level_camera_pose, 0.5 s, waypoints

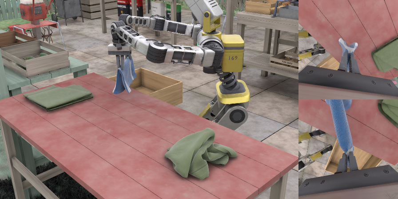R -137 617 1999, 2 100 -1, -99 2 16, 8. L -167 617 1825, 0 100 -1, -99 0 16, 8. Base. Camera 1609, -1 40 92, 100 3 0
R466654750502600499401502516008 L458654706500600499401500516008 B500500500

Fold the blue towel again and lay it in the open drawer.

R466654750502600500401502515005 L458654706499600499401500516005 B534495346
